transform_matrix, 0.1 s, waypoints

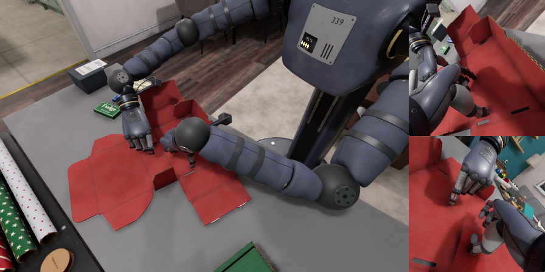R 627 -109 13, 1 21 -98, 8 97 21, 26, tips 16 18 106, 16 75 107, 6 44 74, -10 40 66, -21 39 60. L 543 -34 16, 1 -1 -100, -9 100 -1, 52, tips 14 0 124, 14 -91 125, 6 -44 66, -10 -41 59, -21 -40 54. Base. Camera 644 337 526, -28 -59 -75, -88 47 -5
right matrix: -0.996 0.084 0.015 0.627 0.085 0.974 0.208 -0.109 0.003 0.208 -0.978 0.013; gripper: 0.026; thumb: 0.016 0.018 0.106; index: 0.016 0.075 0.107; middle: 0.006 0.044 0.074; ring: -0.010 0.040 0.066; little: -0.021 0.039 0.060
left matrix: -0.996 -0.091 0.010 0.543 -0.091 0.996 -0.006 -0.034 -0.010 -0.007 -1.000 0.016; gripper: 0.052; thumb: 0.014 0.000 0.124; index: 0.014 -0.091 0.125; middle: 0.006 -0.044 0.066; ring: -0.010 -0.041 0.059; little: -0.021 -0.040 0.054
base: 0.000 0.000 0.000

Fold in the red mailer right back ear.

right matrix: -0.996 0.085 0.012 0.629 0.086 0.974 0.208 -0.110 0.006 0.208 -0.978 0.011; thumb: 0.016 0.019 0.106; index: 0.016 0.075 0.108
left matrix: -0.996 -0.090 -0.003 0.543 -0.090 0.996 -0.002 -0.031 0.003 -0.002 -1.000 -0.001; gripper: 0.037; thumb: 0.015 -0.004 0.124; index: 0.015 -0.090 0.126; middle: 0.006 -0.044 0.067; little: -0.021 -0.041 0.054
